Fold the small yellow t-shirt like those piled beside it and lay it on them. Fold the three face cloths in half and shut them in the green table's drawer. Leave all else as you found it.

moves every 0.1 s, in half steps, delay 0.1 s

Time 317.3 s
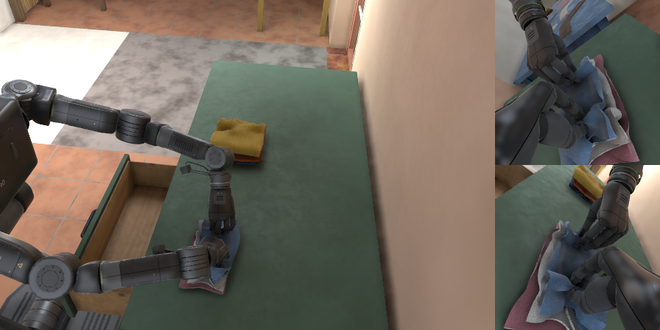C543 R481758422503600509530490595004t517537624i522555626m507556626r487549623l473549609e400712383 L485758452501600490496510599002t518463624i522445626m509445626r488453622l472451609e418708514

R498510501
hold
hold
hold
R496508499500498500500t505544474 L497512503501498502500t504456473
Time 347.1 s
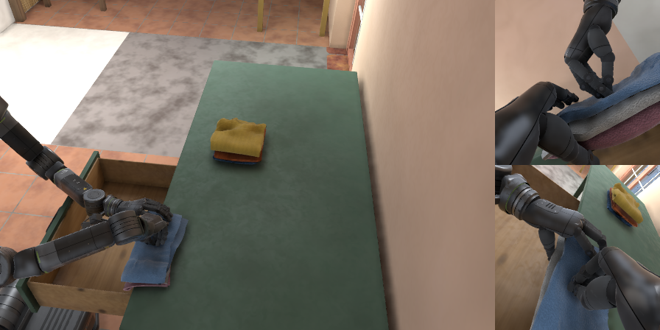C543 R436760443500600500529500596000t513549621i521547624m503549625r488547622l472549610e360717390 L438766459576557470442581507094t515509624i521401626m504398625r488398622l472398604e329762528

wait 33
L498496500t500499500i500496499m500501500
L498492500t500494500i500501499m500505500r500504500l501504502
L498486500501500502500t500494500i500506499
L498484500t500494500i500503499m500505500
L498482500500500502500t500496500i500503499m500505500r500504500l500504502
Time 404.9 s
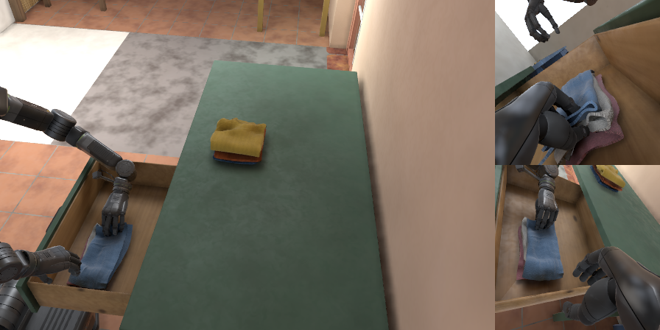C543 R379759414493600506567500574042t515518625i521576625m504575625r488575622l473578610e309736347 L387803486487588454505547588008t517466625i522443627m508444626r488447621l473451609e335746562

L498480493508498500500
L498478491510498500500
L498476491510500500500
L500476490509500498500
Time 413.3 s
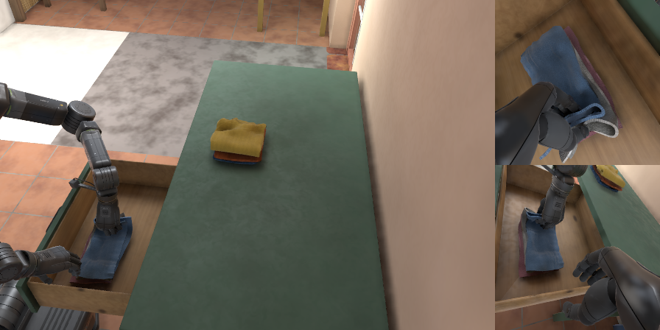C543 R379759414493600506567500574042t515518625i521576625m504575625r488575622l473578610e309736347 L387796490492588547505453588027t516472624i521431626m504430625r487429622l470427611e358732555

L500496508r500490499l502491498
L500496508t500506500i500496500m500496500l501496499
L500496508t500499500i500501500r500499500
L501494506m500501500
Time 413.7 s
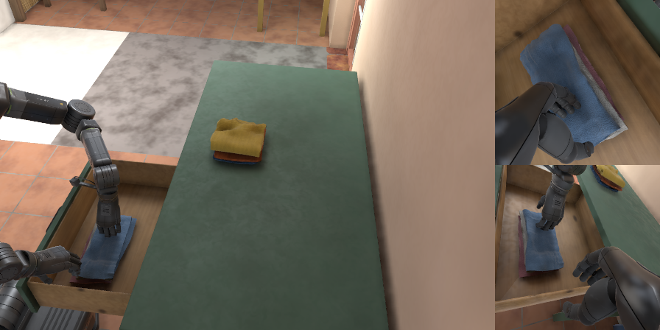C543 R379759414493600506567500574042t515518625i521576625m504575625r488575622l473578610e309736347 L388796491492588547505453588055t515488624i521419625m504419625r487419621l473417609e358731556

L501494506
L498494508t500499500
L498494508
L498494508
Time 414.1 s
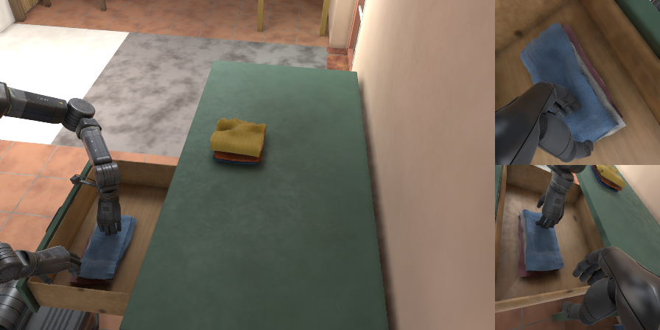C543 R379759414493600506567500574042t515518625i521576625m504575625r488575622l473578610e309736347 L388795493492588547505453588052t515487624i521420625m504419625r487419622l473417609e358731557

L501494506498500500500
L501490506494498501500
L499486506489498501500
L499484506487498501500
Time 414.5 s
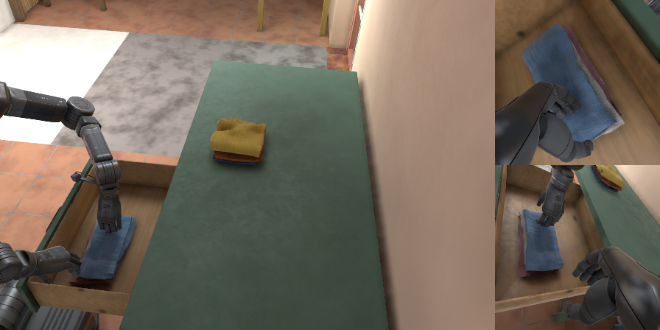C543 R379759414493600506567500574042t515518625i521576625m504575625r488575622l473578610e309736347 L388793494491590544504456590052t515487624i521420625m504419625r487419622l473417609e357730560

L499482506487496501500
L499482506487496501500
L499482506487496501500
L496484507485494501500
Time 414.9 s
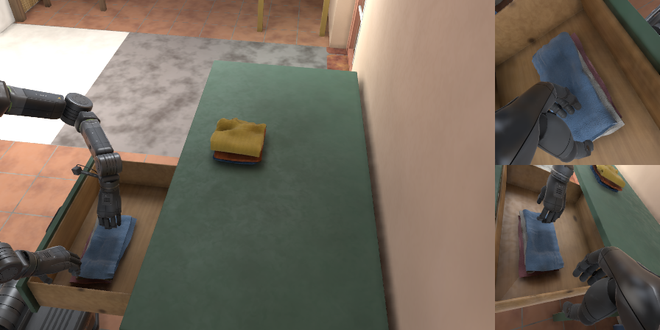C543 R379759414493600506567500574042t515518625i521576625m504575625r488575622l473578610e309736347 L388790495490593535502465594052t515487624i521420625m504419625r487419622l473417609e354729564

L496482509485494501500
L495482511487492501500
L497482512487492501500
L495482511485492501500
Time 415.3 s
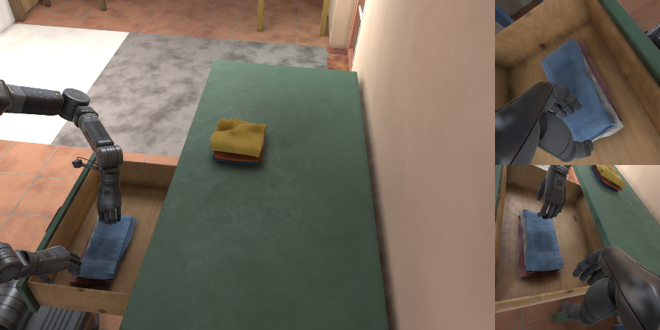C543 R379759414493600506567500574042t515518625i521576625m504575625r488575622l473578610e309736347 L387787496488596526498474596052t515487624i521420625m504419625r487419622l473417609e350728569

L495482511485492501500
L496482509485492502500
L496482509487492503500
L495482511487490501500
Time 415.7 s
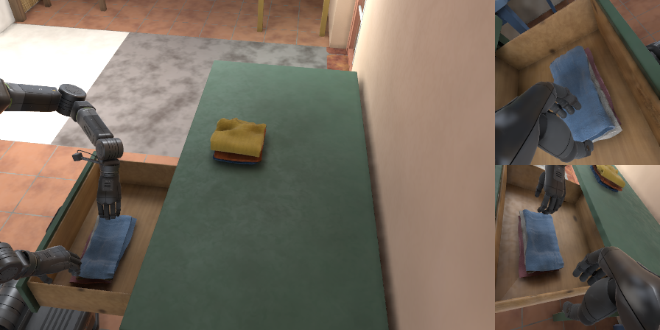C543 R379759414493600506567500574042t515518625i521576625m504575625r488575622l473578610e309736347 L386784498486598515492484598052t515487624i521420625m504419625r487419622l473417609e346726574

L495484511487492501500
L496490507
L498494501496498501500
hold
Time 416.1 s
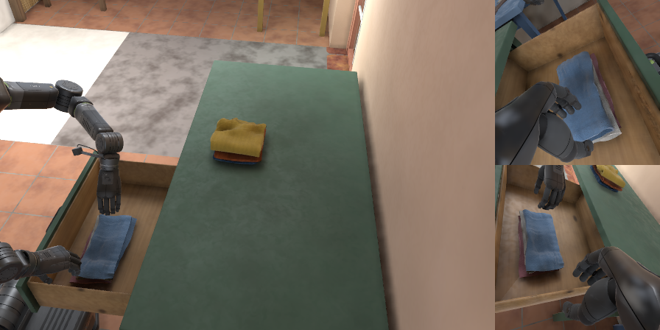C543 R379759414493600506567500574042t515518625i521576625m504575625r488575622l473578610e309736347 L386782499485598509489489599052t515487624i521420625m504419625r487419622l473417609e344725577

hold
hold
Le495512495
Le486530488
Le478544480
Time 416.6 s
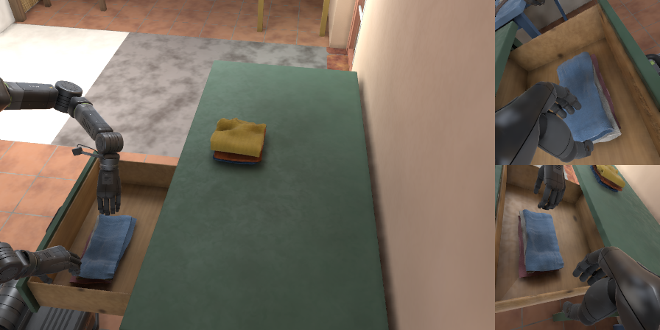C543 R379759414493600506567500574042t515518625i521576625m504575625r488575622l473578610e309736347 L386782499484598508488490599052t515487624i521420625m504419625r487419622l473417609e343725577

Le477550476
L500498500e478550474
Le477552470
Le476550465
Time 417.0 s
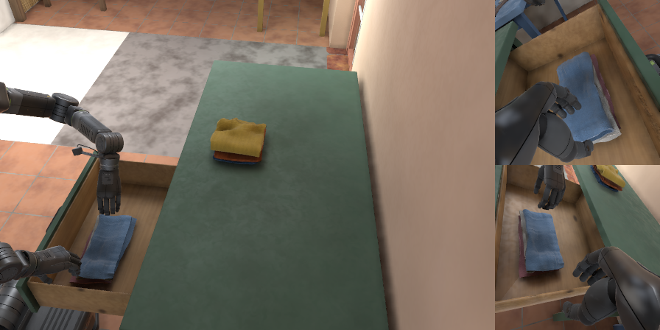C543 R379759414493600506567500574042t515518625i521576625m504575625r488575622l473578610e309736347 L386782499484598508488490599052t515487624i521420625m504419625r487419622l473417609e338735573

Le477550461
Lt500498500i500502500m500502500r500502500l500501500e478550457
L491490504496494499500t500495500i500505500m500505500r500505500l500504500e470534478
L481480510490486500500m500505500r500505500l500504500e459514506
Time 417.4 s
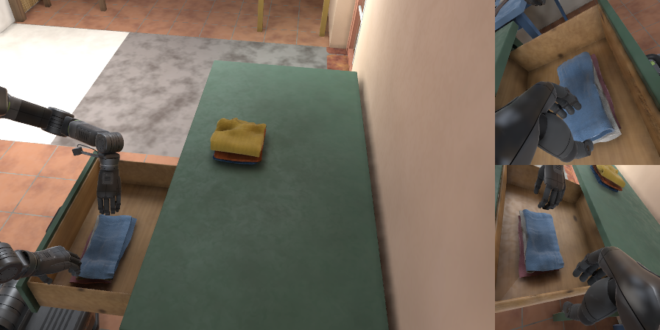C543 R379759414493600506567500574042t515518625i521576625m504575625r488575622l473578610e309736347 L385781499484599507487491599049t515485624i521422625m504421625r487421622l473418609e332747564

L475474517485482501500t500495500i500505500m500505500r500505500l500504500
L473474518484482500500t500496500i500504500m500505500r500505500l500504500
L473474516484480500500t500496500i500504500m500505500r500505500l500504500
L474474514484480500500t500496500i500504500m500505500r500505500l500504500
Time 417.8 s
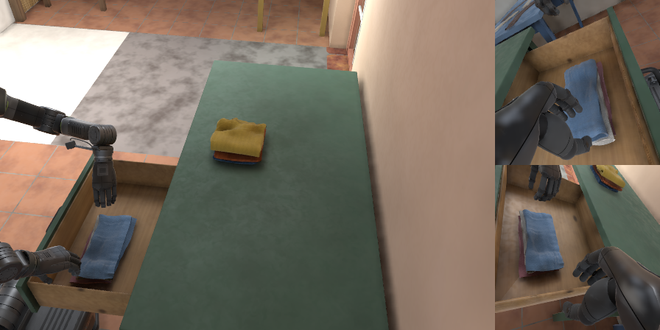C543 R379759414493600506567500574042t515518625i521576625m504575625r488575622l473578610e309736347 L380776502485599494474502597037t515480625i521427625m504428625r487428622l473424609e322746570

L474474514484480500500t500496500i500504500m500505500r500505500l500504500
L473474516484482500500t500496500i500504500m500505500r500505500l500504500
L473474516484482500500t500495500i500504500m500505500r500505500l500505500
L473476516484480500500t500495500i500504500m500505500r500505500l500504500
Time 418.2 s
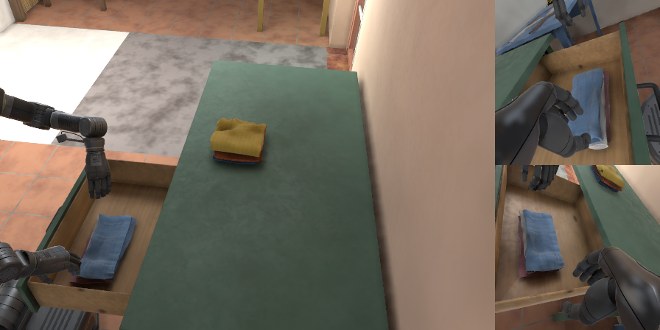C543 R379759414493600506567500574042t515518625i521576625m504575625r488575622l473578610e309736347 L376772504486597482463512592028t515476625i521432625m504433625r487433622l473428609e313745574

L472482514484480498500t500495500i500504500m500505500r500505500l500505500
L468490513484482496500t500495500i500504500m500505500r500506500l500505500
L466496514483484496500t500495500i500504500m500505500r500506500l500505500
L465498516483484494500t500495500i500504500m500505500r500506500l500505500
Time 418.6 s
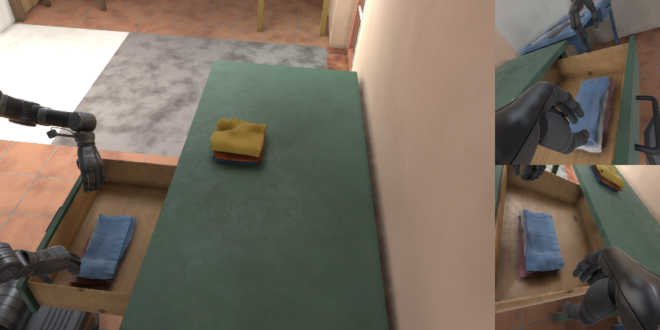C543 R379759414493600506567500574042t515518625i521576625m504575625r488575622l473578610e309736347 L370768506491595469451523584017t515470625i521437625m504439625r487440622l473434609e300744577

L466496514483482494500t500495500i500504500m500505500r500506500l500505500
L466496514485482494500t500495500i500504500m500505500r500506500l500505500
L466498514485482494500t500495500i500504500m500505500r500505500l500505500e415502469
L466498514485484494500t500495500i500505500m500505500l500505500e414502463
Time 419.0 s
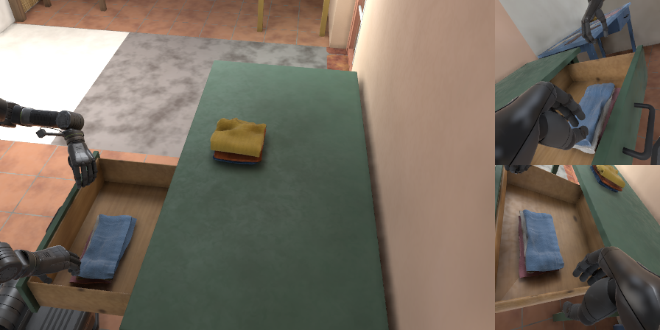C543 R379759414493600506567500574042t515518625i521576625m504575625r488575622l473578610e309736347 L362768510501590457442536573004t515463625i521442625m504446626r487448622l473441609e277743573

L466498514483484494500t500495500i500505500l500505500
L466496514483482494500t500495500i500505500l500504500
L466498514483482496500t500497499
L468498513484484496500t501484494i500507497m500504498
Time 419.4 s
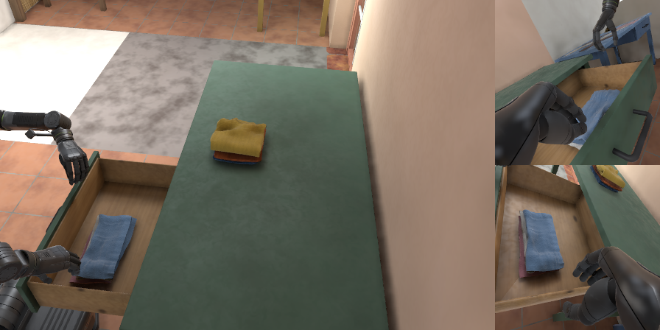C543 R378759414494600506567500574042t515518625i521576625m504575625r488575622l473578610e309736347 L355767512511584447435546560000t515459625i521447626m504449626r487449622l473446609e260742563

L479498509491488496500t503470485i499515493m501508496
Li499515493m501508496
Lt502482492i499511495m500505497
Lt501493497i499506498m500502499
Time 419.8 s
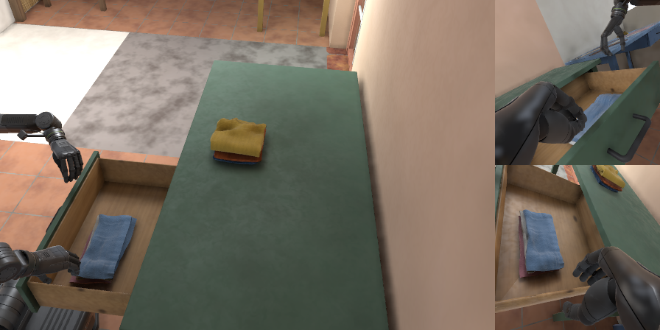C543 R378759414494600506567500574042t515518625i521576625m504575625r488575622l473578610e309736347 L352767513516582444433550555000t515453623i522447625m505451625r487449622l473447609e254741559

L502500500t500502500i499501500m499500500
hold
hold
L502500499
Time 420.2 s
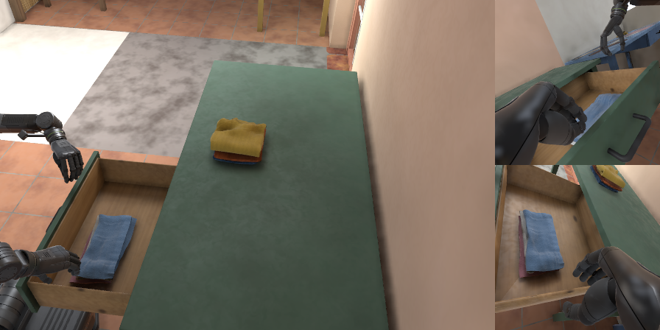C543 R378759414494600506567500574042t515518625i521576625m504575625r488575622l473578610e309736347 L352767513516582444433550555000t515456623i522446626m503451625r487449622l473447609e255741559

Lm501500500
L502500499
hold
Lt500498499
hold
L498502501498498500500i499502499
L488512505496490493500
L480520507493484486500
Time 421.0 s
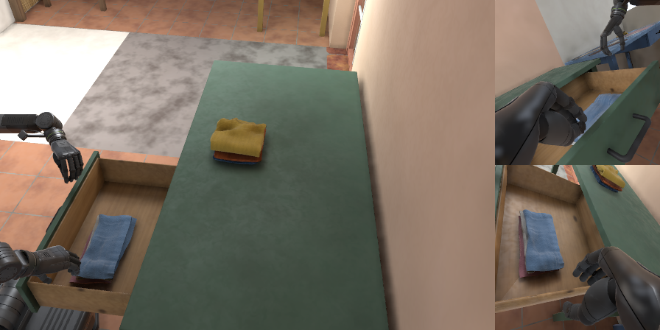C543 R378759414493600506567500574042t515518625i521576625m504575625r488575622l473578610e309736347 L352767513517581444433551554000t515456623i522446626m504450625r487449622l473447609e252741556

L475524508492480482500
L475524508492480482500e450484434
L475526510494480482500e456480444
L477526511494480484500e464486438
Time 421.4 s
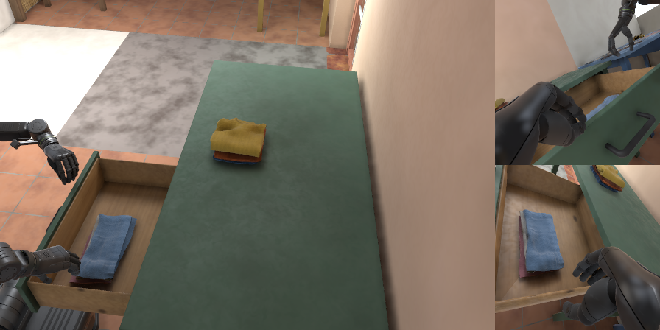C543 R378759414494600506567500574042t515518625i521576625m504575625r488575622l473578610e309736347 L347772515534575443433562542000t515456623i521446626m504450625r487449622l473447609e242738542

L477526511494480484500
L480526507494480484500
L489530503498480485500e491500444
L500532502499482485500e496500466
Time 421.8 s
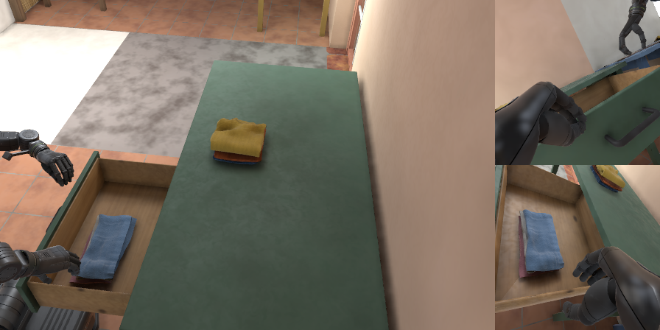C543 R378759414494600506567500574042t515518625i521576625m504575625r488575622l473578610e310736347 L343777517551568446436571529000t515456623i521446626m504450625r487449622l473447609e238738527

L503534503501482486500e498502473
L504534501501480486500e501504469
L502534500502480484500t500497500e502506467
L502534500502480484500e506508468
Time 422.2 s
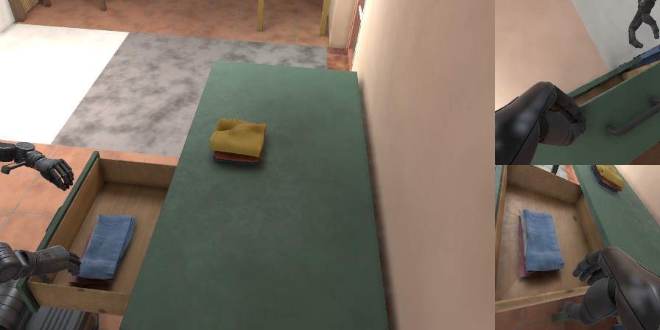C543 R378759414493600506567500574042t515518625i521576625m504575625r488575622l473578610e309736347 L344784518564562455440577521000t515456623i521446626m504450625r487449622l473447609e238739522

L504536501501480486500e510512469
L506532501501480488500e511512474
L511528499502484490500e514514477
L515524498504486493500i500503499e515514481
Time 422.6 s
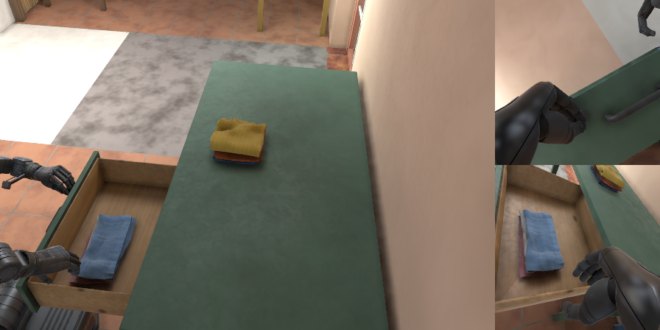C543 R378759414494600506567500574042t515518625i521576625m504575625r488575622l473578610e309736347 L345790518575556464445582515000t515456624i521446626m504450625r487449622l473447609e239741517

L517524498503486495500e515514481
L515522498501488496500e512512484
R502500500
hold
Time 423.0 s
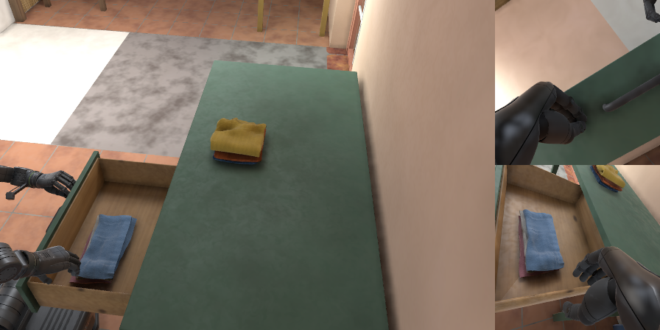C543 R378759414493600506567500574042t515518625i521576625m504575625r488575622l473578610e309736347 L348794518580553472448585511000t515456624i522446626m504450625r487449622l473447609e242744513

hold
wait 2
L503500503
hold
hold
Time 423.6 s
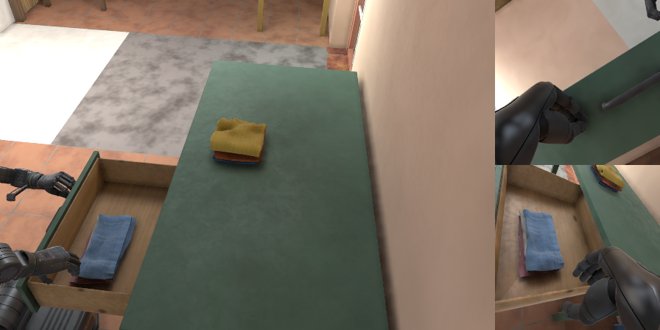C543 R378759414494600506567500574042t515518625i521576625m504575625r488575622l473578610e309736347 L348795518580553473448585511000t515456624i522446626m504450625r487449622l473447609e243744513

hold
L506500501502498500500
L510500500e500502508
L515500499e500502516
L515500499e502502519
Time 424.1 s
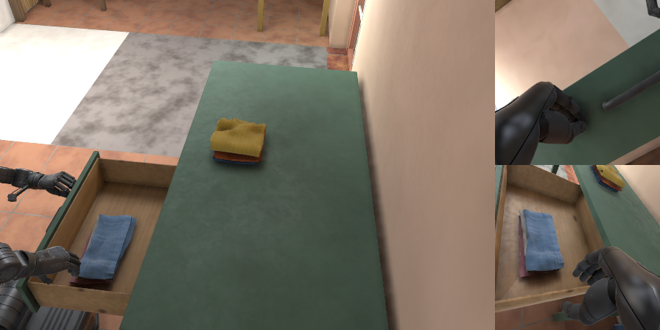C543 R378759414493600506567500574042t515518625i521576625m504575625r488575622l473578610e309736347 L350795518581553474448585511000t515456624i522446626m504450625r487449622l473447609e243745515

L516498500e504504517
L519500498e506506518
L528500496i500501500e510510519
L536502496502500500500r500499500e514514520
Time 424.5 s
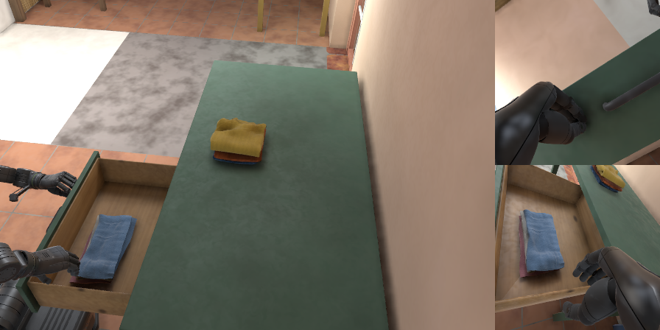C543 R378759414494600506567500574042t515518625i521576625m504575625r488575622l473578610e309736347 L352794518581553474448585511000t515457624i522448625m504452625r487450621l473447609e243745518

L542502496t500497498e519516525
L547502495i500499500e521518532
L553502494500500500500e525520533
L557502493t499497499e531526524
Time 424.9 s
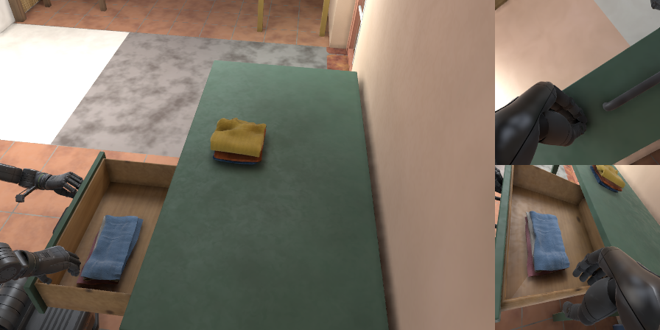C543 R378759414494600506567500574042t515518625i521576625m504575625r488575622l473578610e310736347 L358795517581553474448585512000t515458624i522448625m504452624r488450621l473447609e245747522

L564502493e538530505
L568502492e543534492
L572502491
L574502491
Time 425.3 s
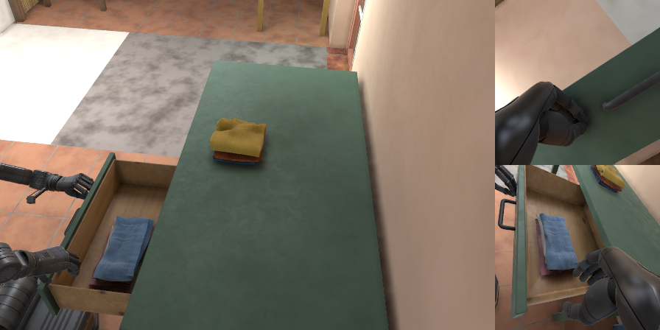C543 R378759414494600506567500574042t515518625i521576625m504575625r488575622l473578610e310736347 L368795516581553474448585512000t515458624i522448625m504452624r488450621l473447609e252752524

L574502491
L572502491
L572502491t500497499
L572502493e554524513
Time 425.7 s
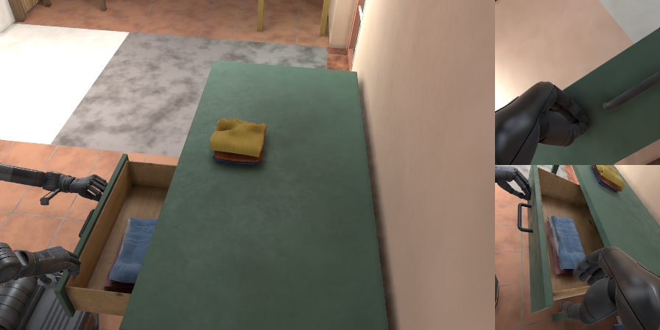C543 R378759414494600506567500574042t515518625i521576625m504575625r488575622l473578610e310736347 L382795514581553474448585511000t515458624i522448625m504452624r488450621l473447609e263759524

L572502491m499498501e556524514
L572502491
L572502491
L572500493
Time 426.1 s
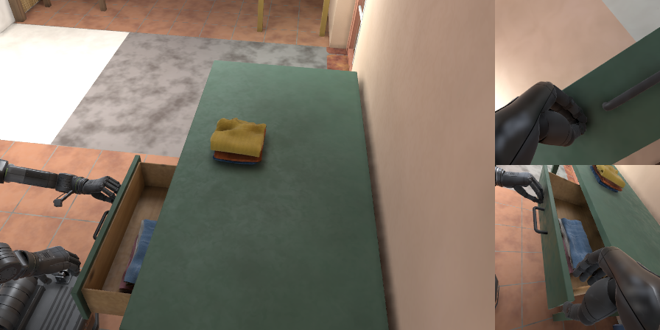C543 R378759414494600506567500574042t515518625i521576625m504575625r488575622l473578610e310736347 L393795512581553474448585512000t515458624i521448625m504453624r488450621l473447609e271762526

L572500493t499498499i500498501
L574502493e564516508
L574502493e564514508
L572502493e565512504
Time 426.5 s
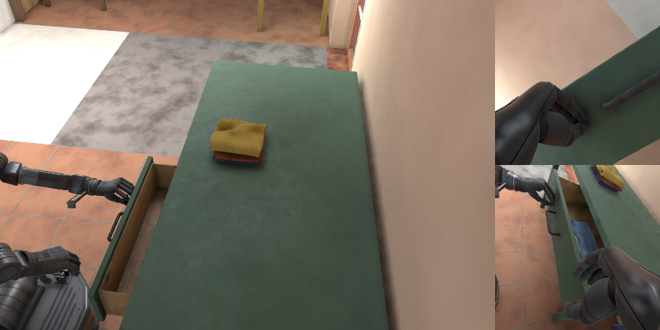C543 R378759414494600506567500574042t515518625i521576625m504575625r488575622l473578610e309736347 L407795511581553474448585512000t515458624i521448625m504453624r488450621l473447609e285766527

L570500492e562508499
L567500494e560506498
L561502494e556504497
L559502494e554504497
